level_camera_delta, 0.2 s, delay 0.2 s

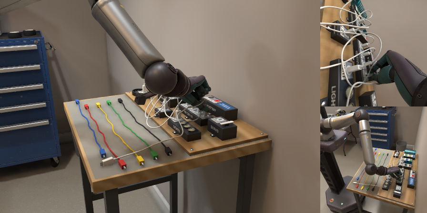R 121 310 841, 58 79 21, 13 -34 93, 0, tips 3 37 125, 17 50 125, 7 45 63, -10 43 55, -22 42 51. Base. Camera 1190, -1 34 94, 100 2 0

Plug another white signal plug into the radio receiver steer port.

R501495499488479495500t511513498i500493498m500499502r500499502l501499502 B500500500
